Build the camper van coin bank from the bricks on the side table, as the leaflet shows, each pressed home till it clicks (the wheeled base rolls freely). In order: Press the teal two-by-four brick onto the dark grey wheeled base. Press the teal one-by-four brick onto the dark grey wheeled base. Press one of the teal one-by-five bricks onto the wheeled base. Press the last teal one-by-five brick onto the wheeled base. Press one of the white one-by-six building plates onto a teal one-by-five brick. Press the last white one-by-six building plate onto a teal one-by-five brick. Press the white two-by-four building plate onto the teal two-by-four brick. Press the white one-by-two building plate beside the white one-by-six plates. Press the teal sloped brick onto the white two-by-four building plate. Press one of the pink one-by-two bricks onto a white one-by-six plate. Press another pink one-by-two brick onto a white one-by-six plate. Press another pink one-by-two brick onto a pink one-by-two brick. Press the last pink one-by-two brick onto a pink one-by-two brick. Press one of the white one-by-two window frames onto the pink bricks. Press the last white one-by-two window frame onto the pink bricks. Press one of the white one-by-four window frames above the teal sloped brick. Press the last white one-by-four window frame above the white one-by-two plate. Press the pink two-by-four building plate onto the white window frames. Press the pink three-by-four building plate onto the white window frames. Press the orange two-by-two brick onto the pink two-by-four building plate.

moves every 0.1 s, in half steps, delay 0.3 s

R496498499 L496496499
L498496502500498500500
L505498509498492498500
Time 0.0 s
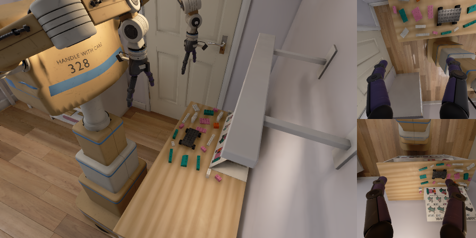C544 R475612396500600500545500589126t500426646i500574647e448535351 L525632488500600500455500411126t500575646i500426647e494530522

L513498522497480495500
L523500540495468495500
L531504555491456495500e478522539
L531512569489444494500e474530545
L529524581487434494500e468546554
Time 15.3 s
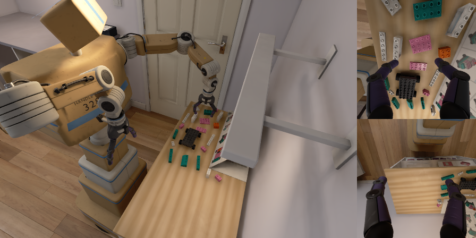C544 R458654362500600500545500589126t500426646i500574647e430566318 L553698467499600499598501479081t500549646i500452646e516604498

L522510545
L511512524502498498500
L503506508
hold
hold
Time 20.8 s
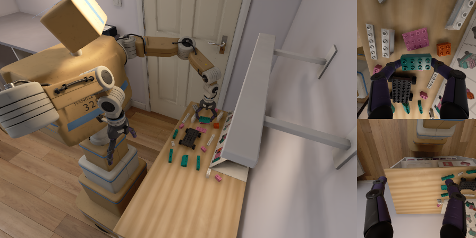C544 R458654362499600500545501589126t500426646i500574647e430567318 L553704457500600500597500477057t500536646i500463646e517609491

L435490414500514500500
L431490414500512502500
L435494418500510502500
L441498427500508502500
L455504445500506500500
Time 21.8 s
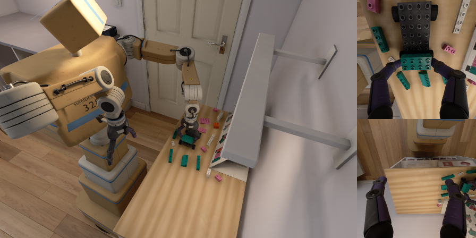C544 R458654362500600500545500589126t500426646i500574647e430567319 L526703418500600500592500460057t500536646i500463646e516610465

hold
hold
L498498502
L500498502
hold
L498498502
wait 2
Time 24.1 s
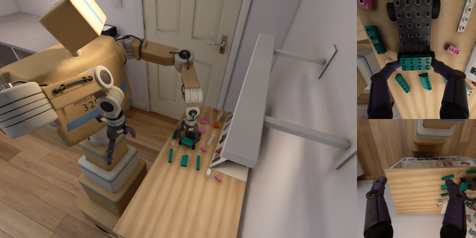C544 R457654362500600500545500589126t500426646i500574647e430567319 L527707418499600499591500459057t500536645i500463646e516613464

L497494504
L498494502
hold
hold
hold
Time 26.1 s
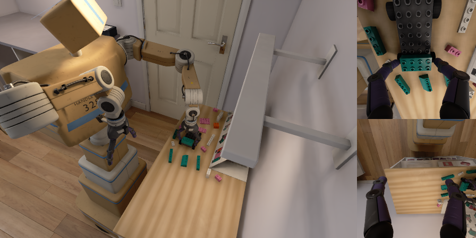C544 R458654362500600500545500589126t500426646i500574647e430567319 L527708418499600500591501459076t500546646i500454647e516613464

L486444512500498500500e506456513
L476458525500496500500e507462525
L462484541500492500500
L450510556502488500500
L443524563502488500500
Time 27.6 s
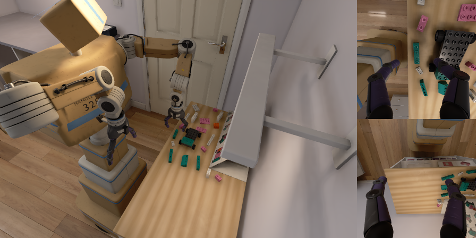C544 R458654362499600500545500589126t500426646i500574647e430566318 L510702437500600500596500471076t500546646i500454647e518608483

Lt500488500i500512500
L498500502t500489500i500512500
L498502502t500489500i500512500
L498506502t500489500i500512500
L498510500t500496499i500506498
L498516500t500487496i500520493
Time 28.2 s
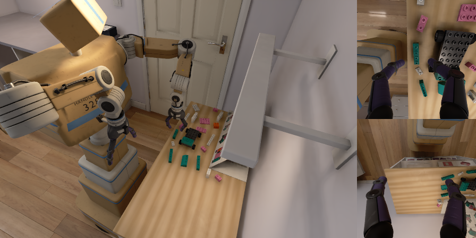C544 R458654362500600500545500589126t500426646i500574647e430566319 L510703437500600500596500471048t500532646i500467647e518608483

L498530500t500497500i500506499
L498542500t500489497i500516495
L498536500t500501501i500498502
L498524502t500505502i500493503
L498510500498500500500i500488505
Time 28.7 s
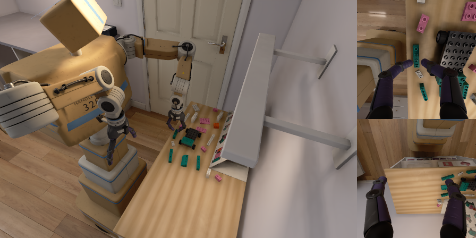C544 R458654362500600500545500589126t500426646i500574647e430566318 L510708437500600500596500471013t500516644i500487643e518612482

Lt500506502i500488505
Lt500502501i500496502
Li500499500
Lt500499500i500501499
Li500501499
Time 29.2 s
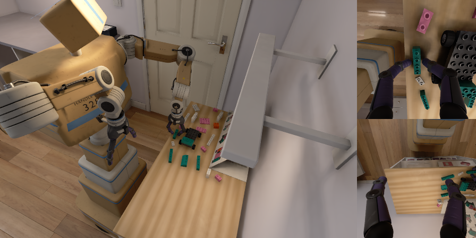C544 R458654362499600500545500589126t500426646i500574647e430566318 L510714437500600500596500471025t500521646i500480647e517616482

Lt500494500i500506500
Li500505500
Lt500494500i500505500
Lt500494500i500505500
Lt500494500i500505500
Lt500498499i500501499
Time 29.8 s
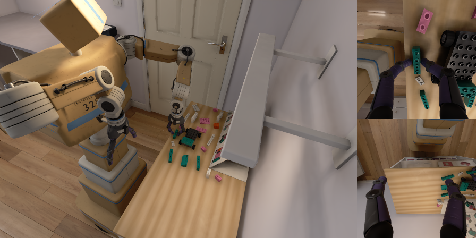C544 R458654362500600500545500589126t500426646i500574647e430566318 L510714437500600500596500471017t500516647i500483647e517616482

Lt500491495i500514494
Lt500483491i500526487
Lt500477488i500534481
hold
L498492500
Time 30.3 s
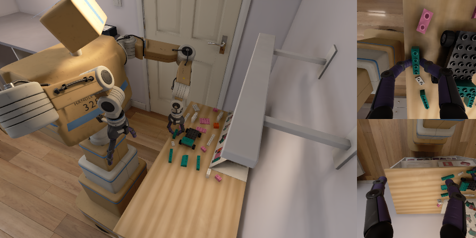C544 R458654362500600500545500589126t500426646i500574647e430566318 L510714437500600500596500471011t500513646i500485646e517616482

L498482500
L500472500e502478498
L500468502500496500500
L502468502500490500500
L506470501500480500500
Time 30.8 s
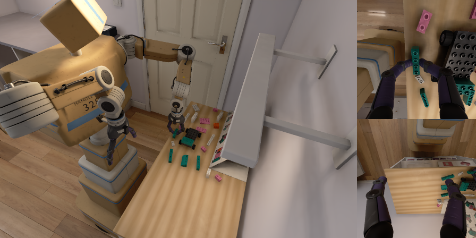C544 R458654362499600500545500589126t500426646i500574647e430566318 L510712437500600500596500471009t500512645i500486646e517615482

L510474501502472500500
L512476502502464500500
L514478502500462500500
L518480502500460500500
L522482503500460500500
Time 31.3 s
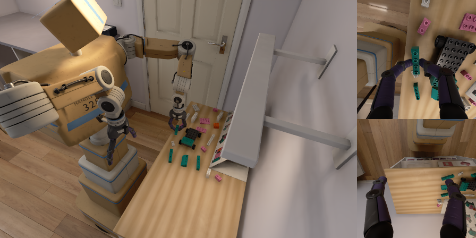C544 R458654362499600500545500589126t500426646i500574647e430566319 L512705438500600500599500487009t500512645i500486646e518610484

L522486503500462500500
L523488505500462500500
L524488503500460500500
L524490503500460500500
L524490503500460498500
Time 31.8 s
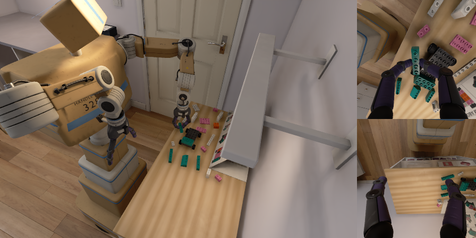C544 R458654362500600500545500589126t500426646i500574647e430566319 L518701439500600500597500523009t500512645i500486646e518608486

L522490505500462498500e503488494
L524490503500462500500e501476492
L524492503500462500500
L524492503500460500500
L523492505500462500500
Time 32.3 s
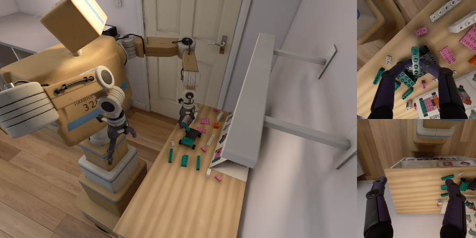C544 R458654362499600500545500589126t500426646i500574647e430567319 L525699440500600500583500556009t500512645i500486646e518607487

L523492505500462498500
L524494503500462498500
L524496503500464500500e499492490
L522498503500472500500e502486486
L522498503500482498500
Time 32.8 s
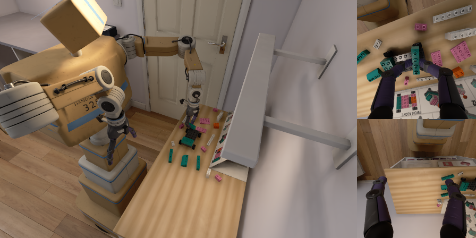C544 R458654362500600500545500589126t500426646i500574647e430567319 L532698441500600500558500581009t500512645i500486646e518605487

L514500502500490498500
hold
hold
hold
hold
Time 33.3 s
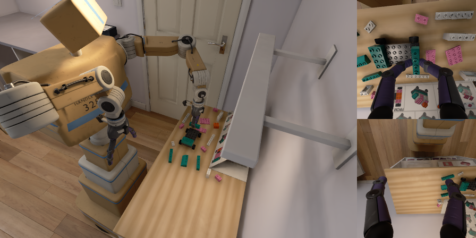C544 R458654362499600500545500589126t500426646i500574647e430567319 L537698441500600500541500591009t500512645i500486646e518604486

hold
L496496499
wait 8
L498512502500500502500
L499526504497498504500
L499528504
L498522502
L496516499
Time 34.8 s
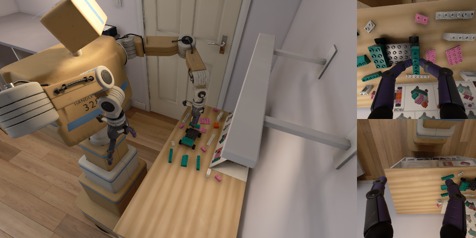C544 R458654362500600500545500589126t500426646i500574647e430566319 L537699442500600500541500591009t500512645i500486646e518605486

L498510498
L498506500
L496504499
L496502499
L498498500
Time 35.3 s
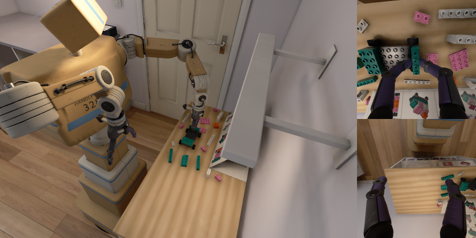C544 R458654362500600500545500589126t500426646i500574647e430567319 L538705442499600499541502591009t500512645i500486646e518609485

L498498502
hold
hold
Lt500484492i500526487
Lt500494498i500509497
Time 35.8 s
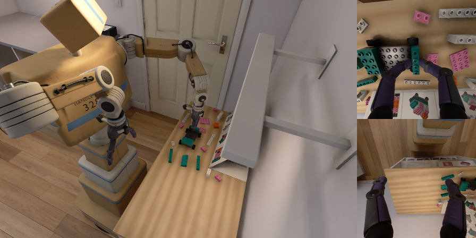C544 R458654362499600500545500589126t500426646i500574647e430567318 L538706442499600499541502591009t500512645i500486646e518609485

Lt500501500i500499500
Lt500503500i500497500
Lt500505500i500496500
Lt500509500i500493500
Li500494500
Li500497500
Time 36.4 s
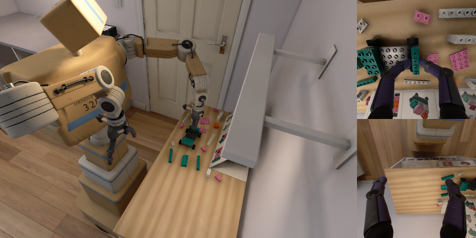C544 R458654362500600500545500589126t500426646i500574647e430567319 L538706442499600499541502591013t500514646i500484646e518609485

Lt500501500
L498490500
L498482500
L496470499
L496462499
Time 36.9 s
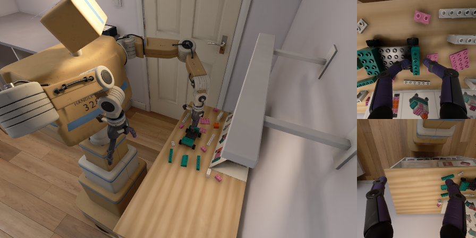C544 R458654362500600500545500589126t500426646i500574647e430566319 L537706442499600499541502591028t500522646i500478646e518609485

L498466500
L498476500
L496486499
hold
hold
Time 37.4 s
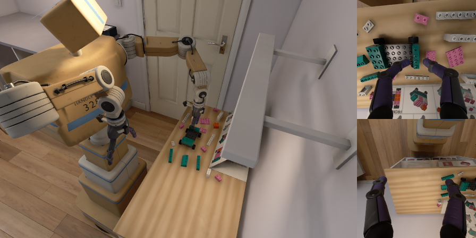C544 R458654362500600500545500589126t500426646i500574647e430566319 L538699442499600498541502591027t500522646i500478646e518605487

hold
L495498493t500513500i500488500
L492498485t500525500i500476500
L485500474t500528500i500472500
L481502463
L478502457502500498500
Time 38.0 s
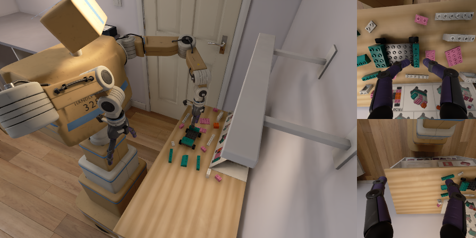C544 R458654362499600500545500589126t500426646i500574647e430567319 L537698442499600499541502591031t500524646i500477646e518605486

L479502459
L482500467
L489500480
L493508491
L496518499
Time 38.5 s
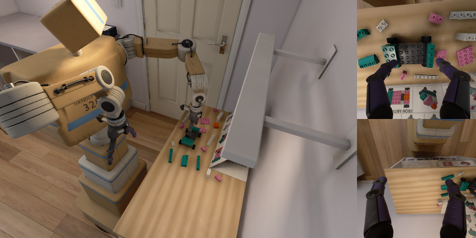C544 R458654362499600500545500589126t500426646i500574647e430566319 L533699432499600500541500591086t500552646i500449647e518606478

L498520502
L498518500
L496520499
L498522502
hold
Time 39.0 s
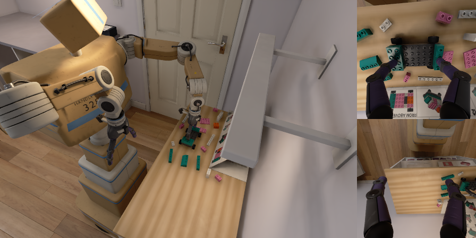C544 R458654362500600500545500589126t500426646i500574647e430566319 L532702430500600500541500591087t500553646i500449646e518608475

L499522506500502500500t500500501
Li500500502
hold
hold
Lt500501502
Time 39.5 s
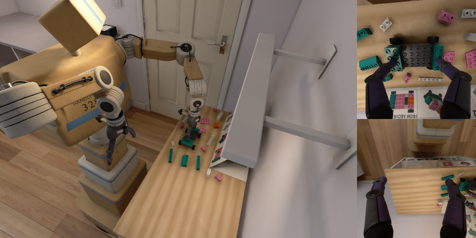C544 R457654362500600500545500589126t500426646i500574647e431567318 L532703429500600500540500591087t500551645i500448645e518609475

Li500501502
Lt500501501i500503501
L499522504t500496500i500508501
Lt500492500i500514501
Lt500490501i500515501
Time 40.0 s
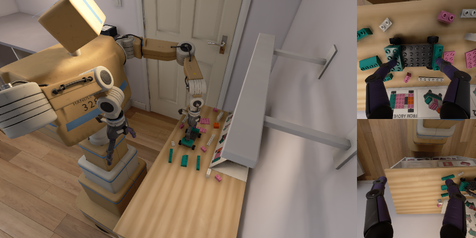C544 R457654362500600500545500589126t500426646i500574647e431567318 L532703429500600500540500591087t500551646i500448646e518609475

Lt500489501i500517501
Lt500491501i500514501
Li500515501
Lt500490501i500516501
Lt500489500i500518500
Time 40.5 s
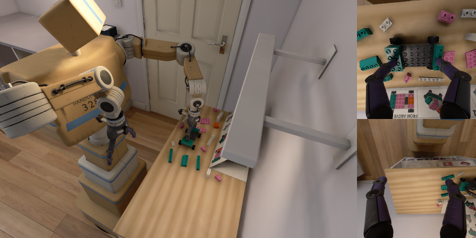C544 R457654362500600500545500589126t500426646i500574647e431567318 L532703429500600500540500591085t500551645i500449646e518609475

L499520506
L499512506t500492501i500513501
L499502506t500499501i500504502
L499498504t500503501i500497501e500494498
L498498502i500496501e501494496
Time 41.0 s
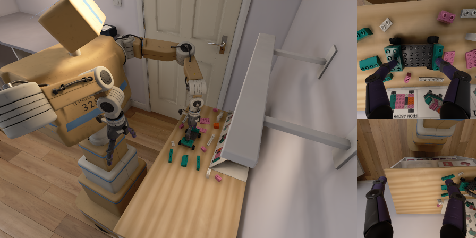C544 R457654362500600500545500589126t500426646i500574647e431567318 L532703429500600500540500591083t500550645i500450645e518609475

L498496502t500503500i500496500
L498494502t500502500i500496500
L498492500i500498500
L498488500
L496480501i500501500
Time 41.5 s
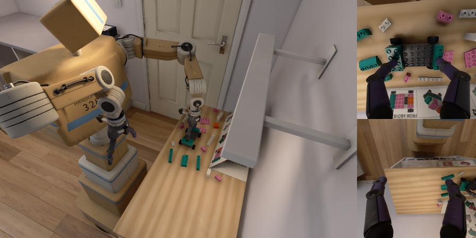C544 R458654362500600500545500589126t500426646i500574647e430567318 L532702430500600500541500591087t500552646i500449647e518608475

L496476501t500499500i500501500
hold
L498492500
hold
hold
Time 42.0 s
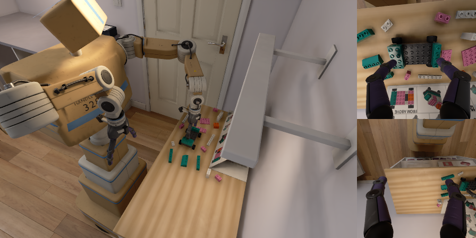C544 R458654362500600500545500589126t500426646i500574647e430566319 L532699430500600500541500591089t500553646i500448647e518606476

L489496505t500495500i500506500
L479496509t500489500i500512500
L463492517t500489500i500512500
L448490525t500492500i500512500
L433488533t500495500i500512500e500480532
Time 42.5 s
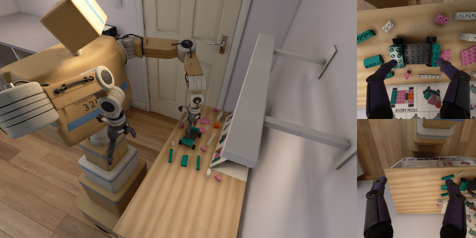C544 R458654362499600500545500589126t500426646i500574647e430566319 L531698430500600500541500591084t500550646i500450647e518605477

L422488538i500512500e498474530
L424490536t500489500i500512500
L437496532t500488500i500505500
L457500520t500488500i500505500
L472502512t500497499i500508498
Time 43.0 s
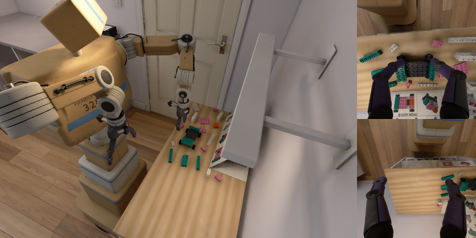C544 R458654362499600500545500589126t500426646i500574647e430567319 L515696438501600499541500591054t500539646i500468647e518602485

L485500506t500490497i500522494
Lt500495499i500506499
L496498499t500488497i500512496
Lt500503502i500489503
L498498500 B500500499
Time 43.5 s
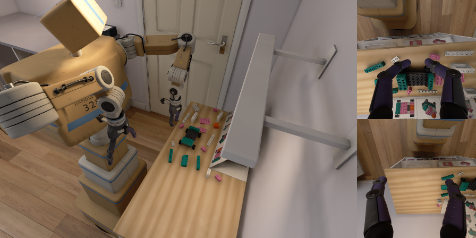C544 R458654362499600500545500589126t500426646i500574647e430567319 L507696442500600500541500591023t500524645i500484644e517602488

B499500491
B498500477
B496500461
B495500448
B494501437
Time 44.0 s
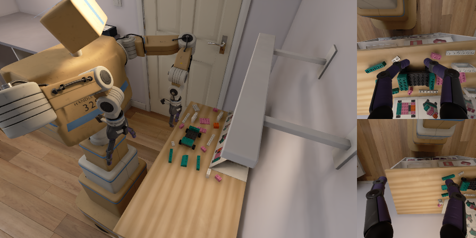C544 R457654361499600500546501589126t500426646i500574647e429567318 L508697440500600500543500590031t500524646i500477646e518603487

B493501431
B493501429
B493500431
B494500439
B495500451
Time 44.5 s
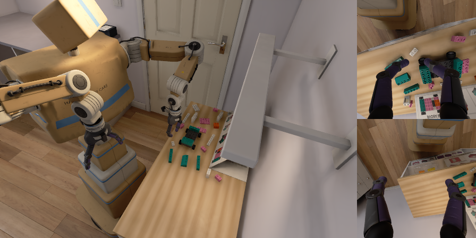C544 R440654354499600500564500577126t500426646i500574647e406567318 L507697421500600500561500579033t500525646i500476646e526603466

B497500466
B498500482
hold
hold
hold
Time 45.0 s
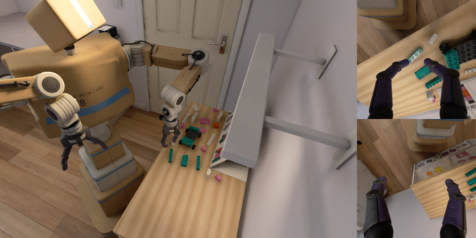C544 R425654351500600500577500564126t500426646i500574647e383567322 L503697404500600500574500567033t500525646i500476646e530603443

hold
L507498496
L519500493500502500500
L532502489500510500500
L543502484500518500500
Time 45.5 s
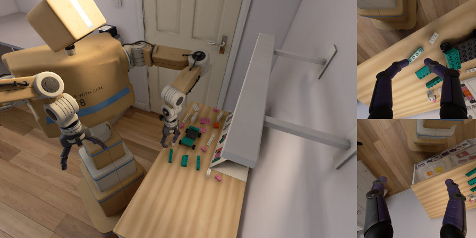C544 R425654351499600500577500564126t500426646i500574647e382567322 L503697404500600500574500567033t500525646i500476646e531603442

L548502480499528498500
L548502480499534498500
L550502479499540498500
L548502480499540498500
L548502480499540498500
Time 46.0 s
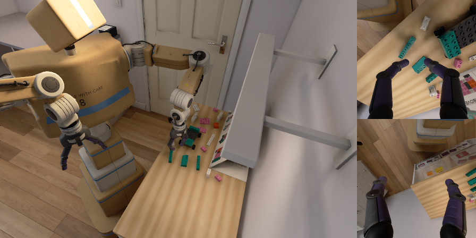C544 R425654351499600500577500564126t500426646i500574647e382567322 L514698400500600500584500554033t500525646i500476646e531603444

L550502479499538498500
L548504480498538501500
L546504481498540501500
L548506480499540498500
L546508481499536498500
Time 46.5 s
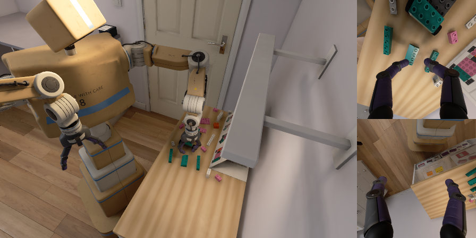C544 R425654351499600500577500564126t500426646i500574647e382567322 L528699394500600500598500521033t500525646i500476646e530603441

L535508486499526498500
L522506490499518498500
L510502497
L502498499
L498496501499500498500
